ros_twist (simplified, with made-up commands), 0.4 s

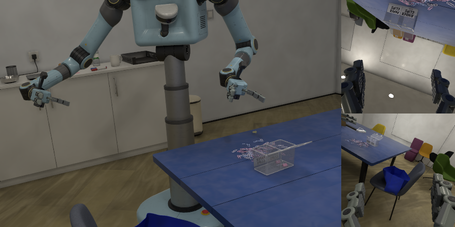R 469 -354 195, 38 92 -10, 87 -32 38, 104. L 326 411 177, 83 53 -17, -56 79 -25, 104. Camera 1722 669 548, -89 -37 -28, -36 93 -9

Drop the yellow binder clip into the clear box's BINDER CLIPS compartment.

right_twist: {linear: {x: 0.000, y: 0.000, z: 0.000}, angular: {x: 0.00, y: 0.00, z: 0.00}}
right_gripper: {position: 0.104}
left_twist: {linear: {x: -0.096, y: 0.005, z: -0.067}, angular: {x: -0.70, y: -0.25, z: 0.80}}
left_gripper: {position: 0.059}
